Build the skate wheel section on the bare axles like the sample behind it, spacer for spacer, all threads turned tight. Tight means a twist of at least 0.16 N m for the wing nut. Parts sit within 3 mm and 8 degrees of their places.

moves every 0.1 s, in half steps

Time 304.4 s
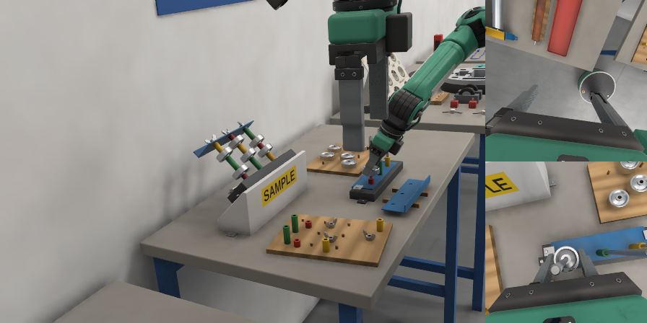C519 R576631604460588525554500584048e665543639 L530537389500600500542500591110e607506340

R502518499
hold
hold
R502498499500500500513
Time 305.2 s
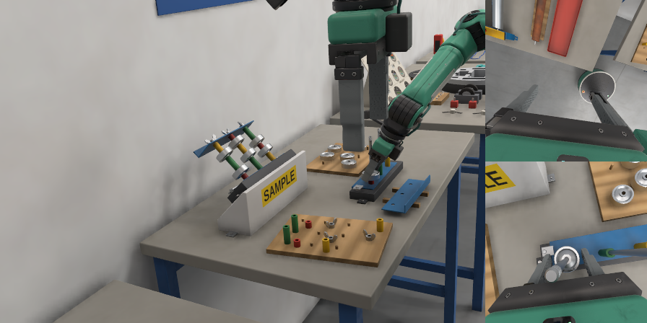C519 R576635604460588525554500584061e665545639 L530537389500600500542500591110e607506340

R518492492
R535488485
R562480483
R580476496e567488514
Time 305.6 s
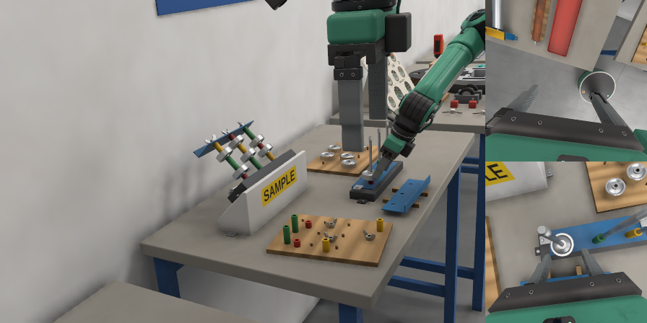C519 R585632601460588525554500584061e670545640 L530537389500600500542500591110e607506340

R578482542e590482514
R567494592e611480511
R560500617
R559498620
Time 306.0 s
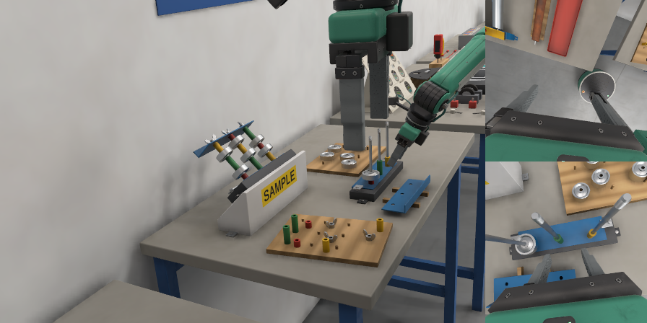C519 R597630616460588525554500584061e692541642 L530537389500600500542500591110e607505340

R558498618
R554496619
R538496622
R519496626
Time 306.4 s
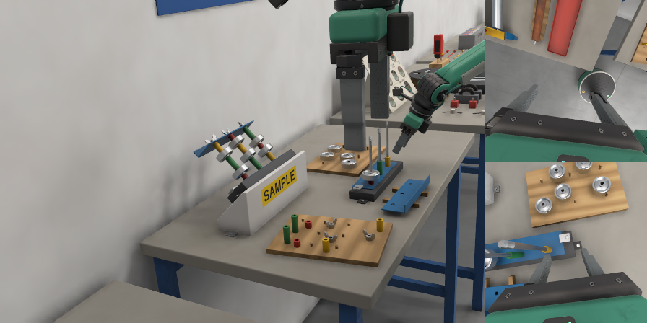C519 R609630645460588525554500584061e712541640 L531537389500600500542500591110e606505340

R486498624e487492504
R461498621e449490512
R442498615e427492515
R435498613e416496512
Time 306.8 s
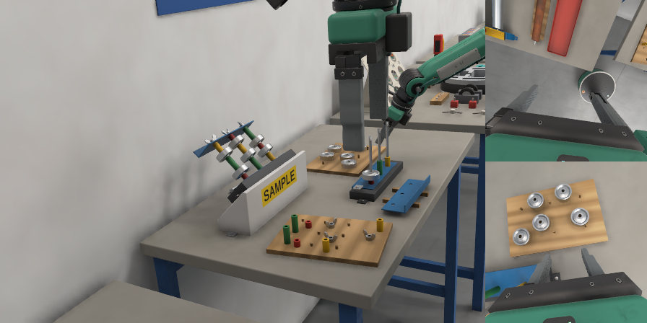C519 R600630671460589524554501584061e705539641 L530537389500600500542500591110e606505340

R436498608e408500508
R439498601
R454498575
R469498548
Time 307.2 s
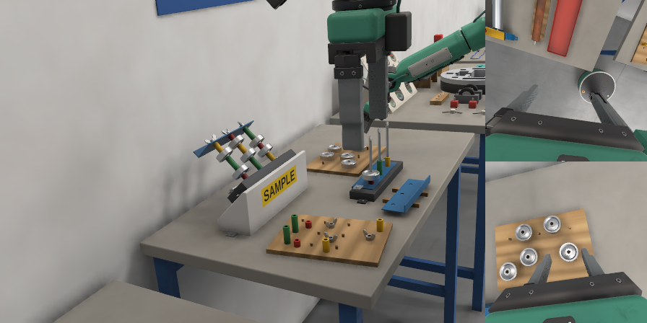C519 R589630690461589524554501584061e688540642 L530537389500600500542500591110e607505340

R486498521
hold
hold
hold
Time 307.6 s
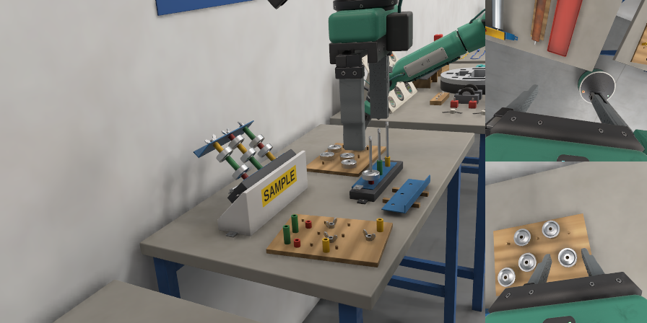C519 R587630692460588525554500584061e685541642 L530537389500600500542500591110e607505340

R501512497
R501526497
R501542497
R501552497
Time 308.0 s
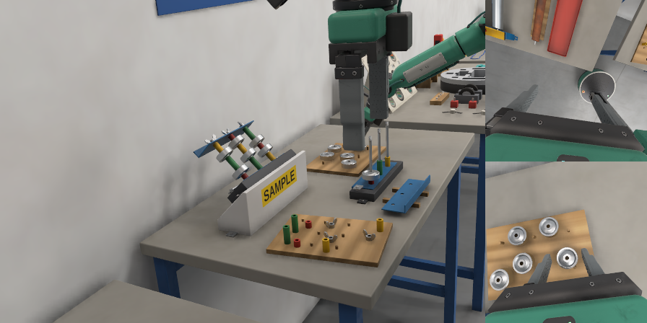C519 R587636691461589525554500584061e683543642 L530537389500600500542500591110e607505340

R503548497
R504532499
R502514499
hold
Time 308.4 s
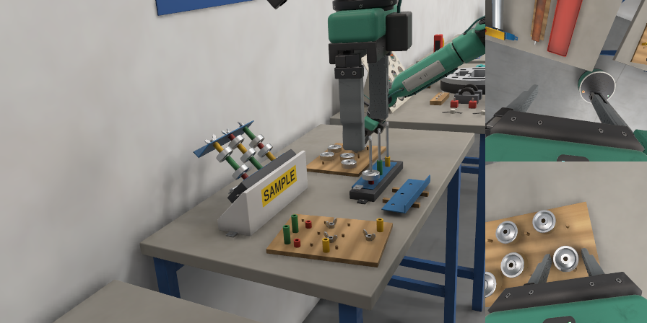C519 R587643691461588525554500584061e681547642 L530537389500600500542500591110e607505340

hold
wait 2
R502498499501500502460
R502498499501500502460
R504498499500500500460
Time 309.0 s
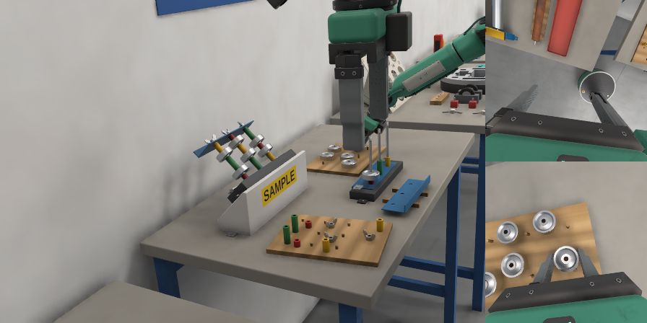C519 R587643691460588525554500584048e681547642 L530537389500600500542500591110e607505340

R501498497500500500490
R501494497500500500490
R502480499500500500490
R502460499
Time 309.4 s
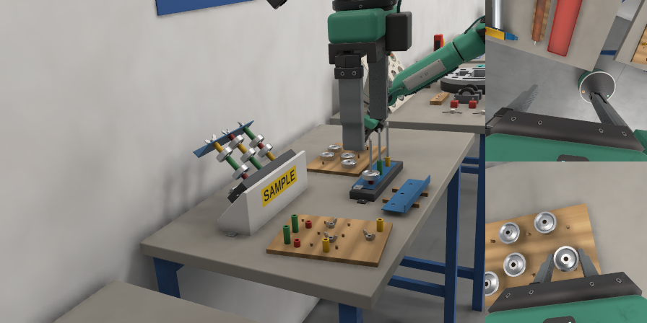C519 R587640691460588525554500584048e681546642 L530537389500600500542500591110e607505340

R504430492e520466504
R507408483e533456504
R513402460
R522408436
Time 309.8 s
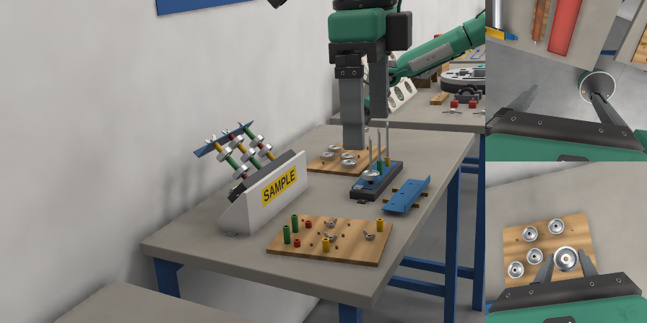C519 R588625687460588525554500584048e689538642 L530537389500600500542500591110e607505340

R526416416
R528424403
R530430396
R530436394
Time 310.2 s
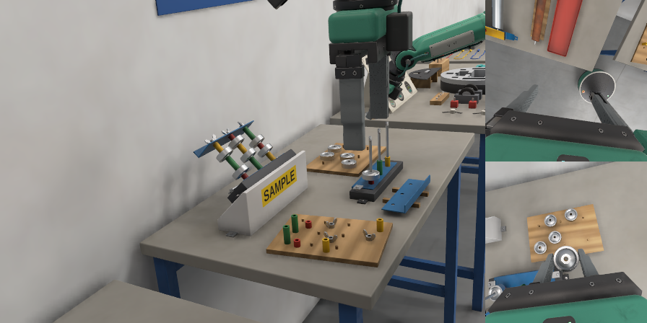C519 R595606665460588526554500584048e704535641 L530537389500600500542500591110e607505340

R530446390
R533460385
R534478382
R532492389e513500496
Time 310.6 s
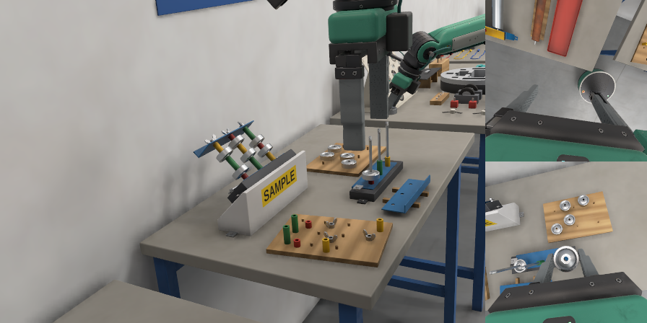C519 R601599641460588526554500584048e713535640 L530537389500600500542500591110e606505340

R526498414e506496498
R518500444
R508502472
hold
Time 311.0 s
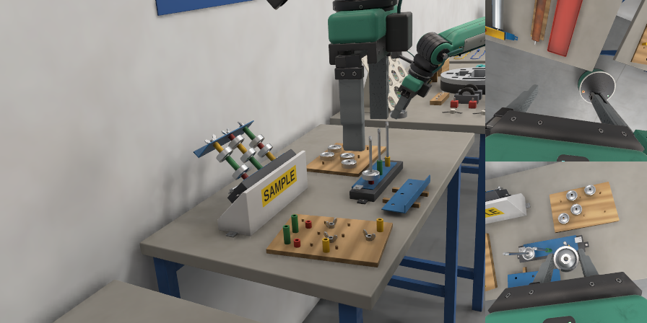C519 R604600631460588525554500584048e715535640 L530537389500600500542500591110e606505340

hold
hold
R488500508
R474502519
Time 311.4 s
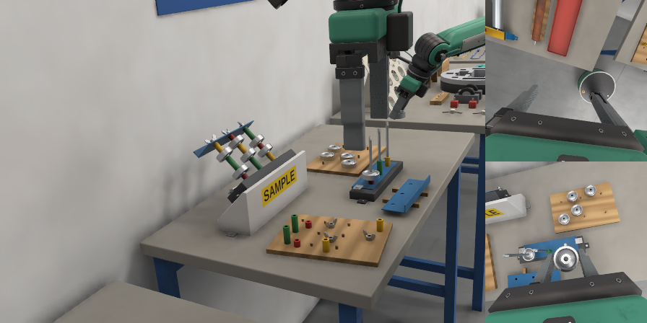C519 R603600632460588525554500584048e713535640 L530537389500600500542500591110e606505340

R469504522
R472506519
R483508512
R493512504
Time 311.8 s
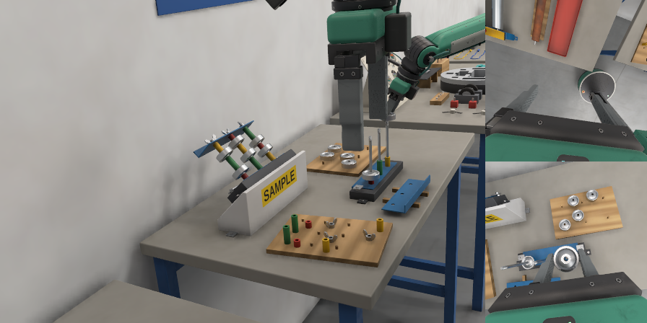C519 R597602636460588525554500584048e708534641 L530537389500600500542500591110e606505340

R501516502
R503522501
R502538499
R502556499e480504502
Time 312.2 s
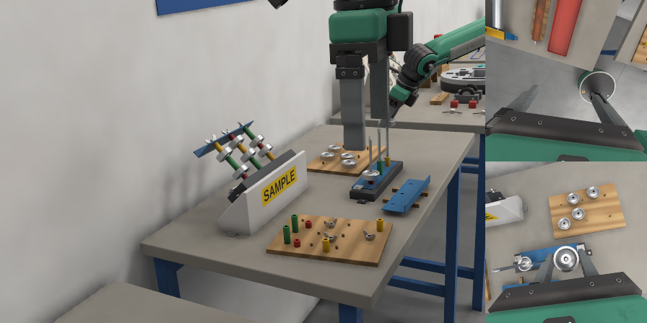C519 R597608636460588525554500584048e706535641 L530537389500600500542500591110e606505340

R504572499e476508503
R502574499e474510504
R502576499
R502568499
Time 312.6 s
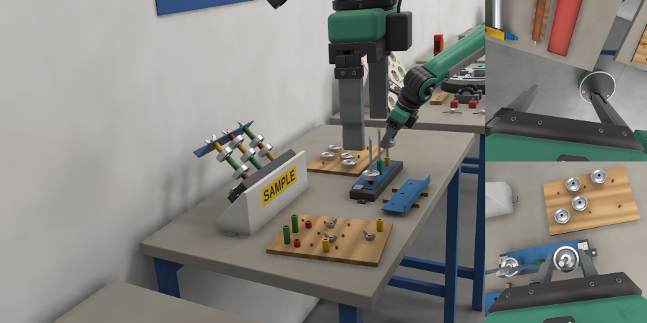C519 R596625636460588525554500584048e701537642 L530537389500600500542500591110e606505340

R504552499
R502534499
R502516499
hold
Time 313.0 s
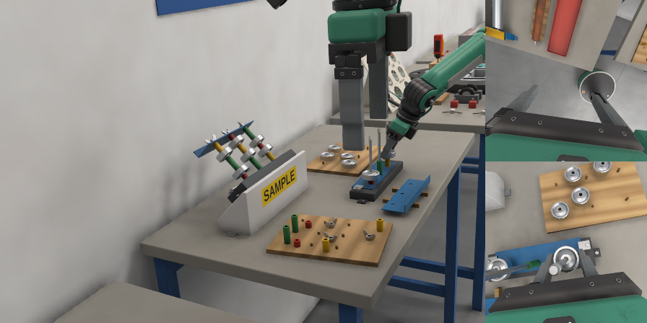C519 R596632636460588525554500584048e698539642 L530537389500600500542500591110e606505340

hold
hold
R502498499500500500511
hold
hold
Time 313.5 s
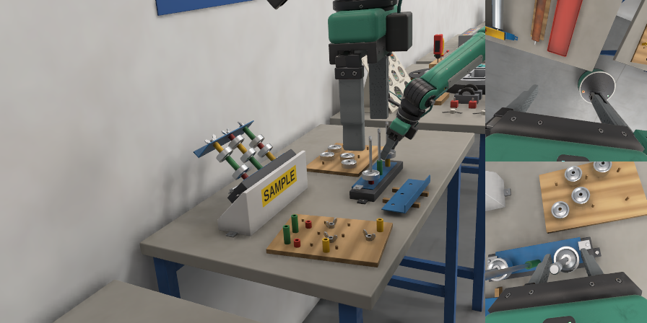C519 R596631636460588525554500584059e698539642 L530537389500600500542500591110e606505340

hold
R506498498
R516494491
R529490480
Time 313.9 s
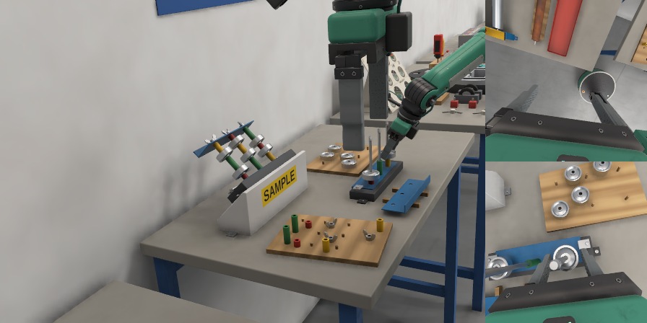C519 R597631636460588525554500584059e699539642 L530537389500600500542500591110e606505340

R544484459
R546480439
R505486421e470496505
R453494410e400494508
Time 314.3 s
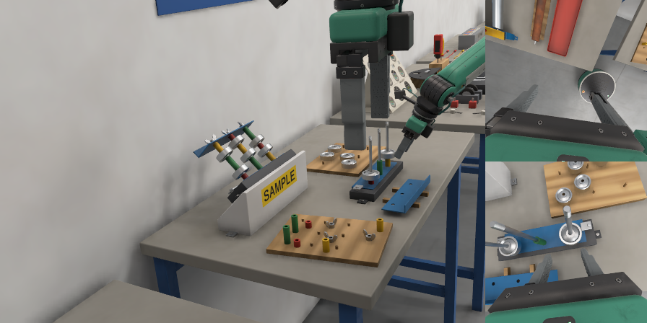C519 R605628626460588525554500584059e703540642 L531537389500600500542500591110e606505340

R424500404e368496508
R419504404e360502496
R422502405
R424498406
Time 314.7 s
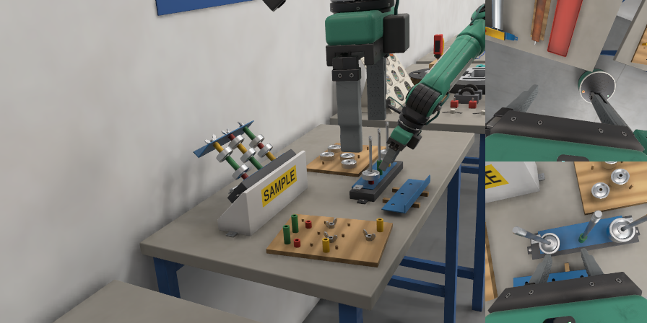C519 R587629603460588525554500584059e674540641 L530537389500600500542500591110e606506340

R421498409e370510467
R415500416e374508460
R408500420e380510452
R405502425e386514444
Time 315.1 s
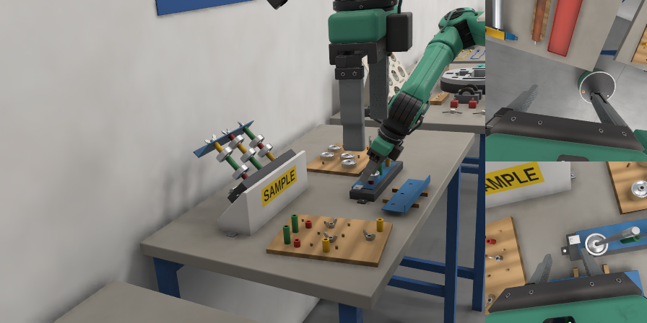C519 R568629585460588525554500584059e648542633 L530537389500600500542500591110e607506340

R404500428e392512437
R404500429500500500500e399508433
R403498430
R403500430
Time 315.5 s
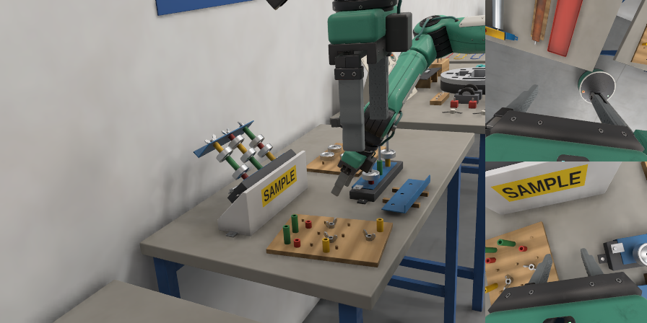C519 R547629569461588526554500584059e626544618 L530537389500600500542500591110e607505340

R403498430
R403498430e422514413
R408498433e431510413
R413498437
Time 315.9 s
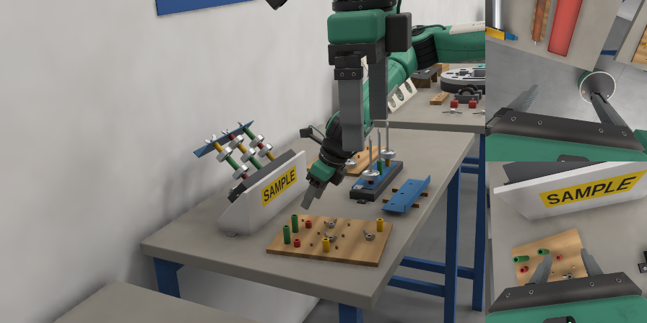C519 R528630556461589525554500584059e610547600 L530537389500600500542500591110e607506340

R435498453
R457498471
R482498491
hold
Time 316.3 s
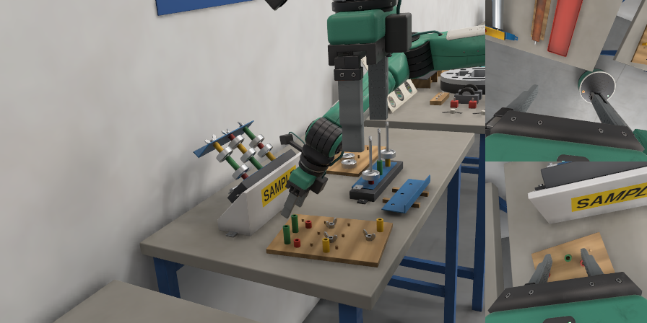C519 R515630547461589525554500584059e604550590 L530537389500600500542500591110e607506340

hold
hold
hold
hold
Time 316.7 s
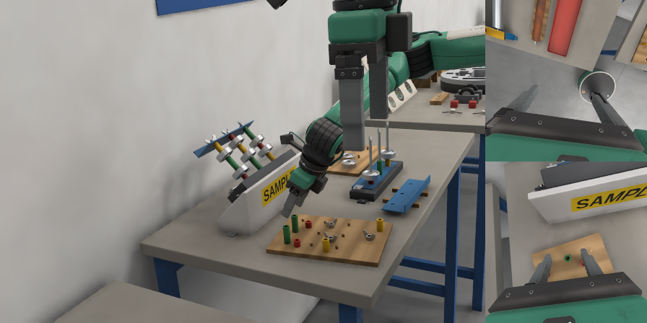C519 R515630547461588525554500584059e604550590 L530537389500600500542500591110e607506340

hold
R503498503
hold
hold
hold
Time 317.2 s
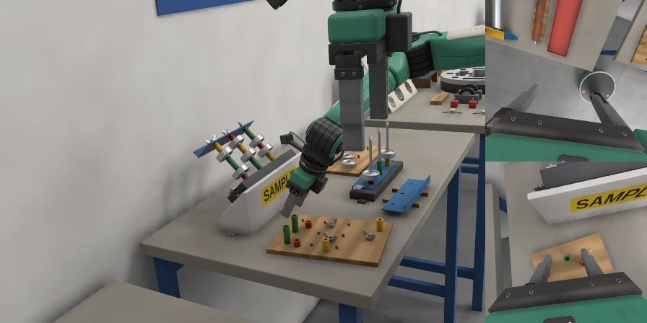C519 R515630547461588525554500584059e604550590 L530537389500600500542500591110e607506340

R504520501500500500469
R506544500
R506556500
R504550501
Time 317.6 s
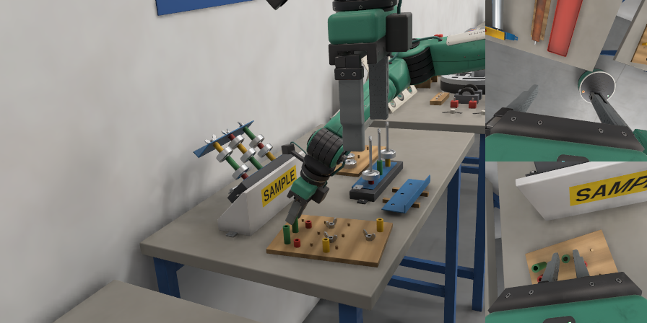C519 R516636547461588525554500584028e604555589 L530537389500600500542500591110e607506340

R504532501
hold
hold
hold
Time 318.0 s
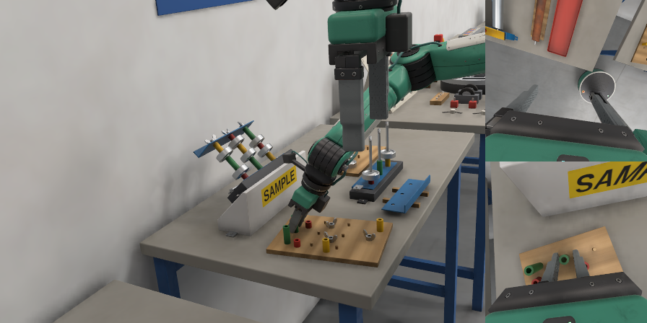C519 R516642547461588525554500584028e604557588 L530537389500600500542500591110e607506340

R503498501500500500472
hold
hold
hold
R502494499
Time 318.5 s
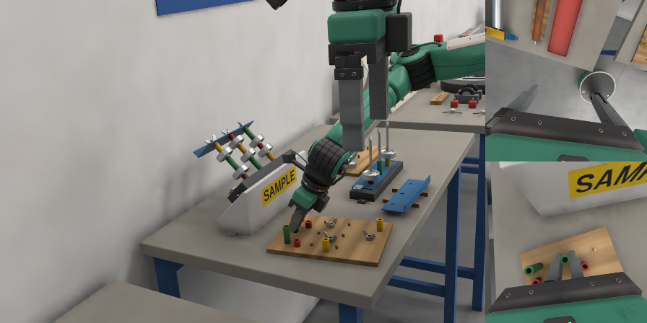C519 R516642547461588525554500584015e604557588 L530537389500600500542500591110e607506340

R502478499
R504456501
R511428509e504456520
R521408519e513440536
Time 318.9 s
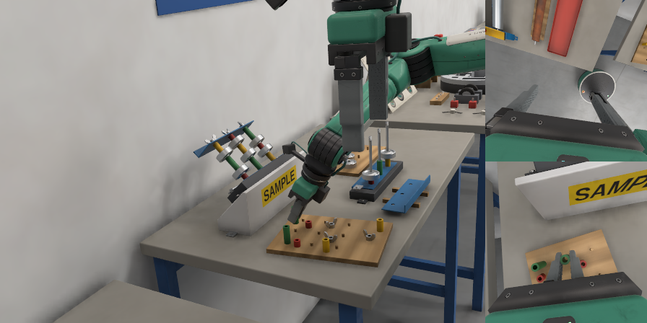C519 R516636547461588525554500584015e604552591 L530537389500600500542500591110e607506340

R546410538e531440559
R570426558500500500500e550450579
R586440574e566454588
R596450579e579460591
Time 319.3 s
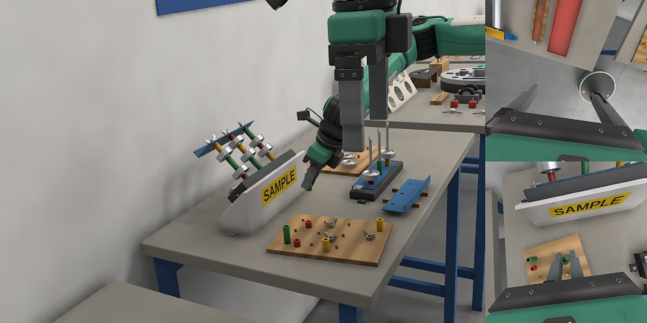C519 R529617558460588525554500584015e614540606 L530537389500600500542500591110e607506340

R599452580e586460586
R599454580
R597452581
R597454581
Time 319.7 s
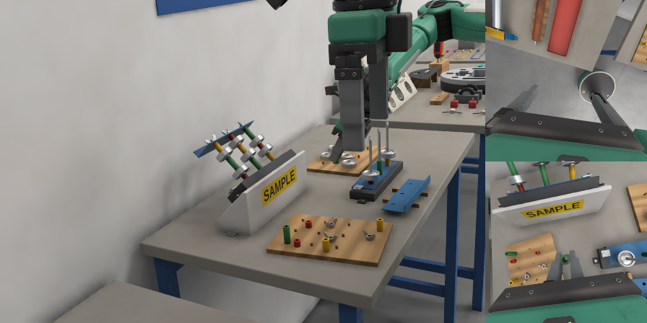C519 R549607575460588525553500584015e634533624 L530537389500600500542500591110e607506340

R597458583e615474565
R600464584e620478556
R599474582e627488550
R594484578e621498537
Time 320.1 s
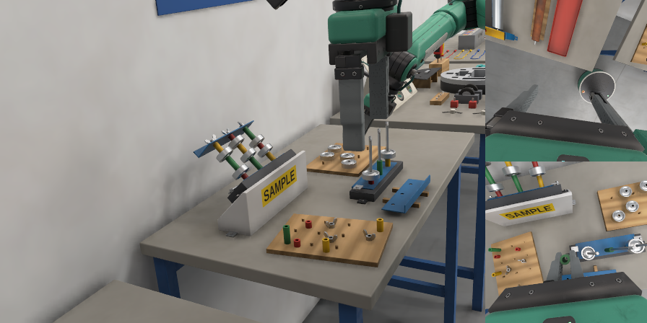C519 R567600590460588525553500585015e660528637 L530537389500600500542500591110e607506340

R571492559
R548498539
R523500520
hold
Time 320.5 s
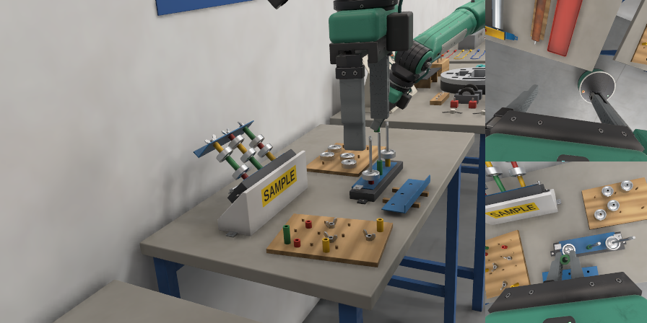C519 R580598601460588525554500584015e675529641 L530537389500600500542500591110e606506340

hold
hold
R495500506
R487502512
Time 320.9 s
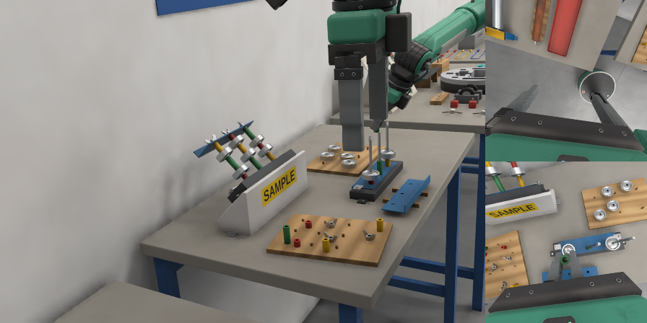C519 R580599601460588525554500584015e675529641 L530537389500600500542500591110e606506340

R483504514
R485506511
R490510507
R497514503
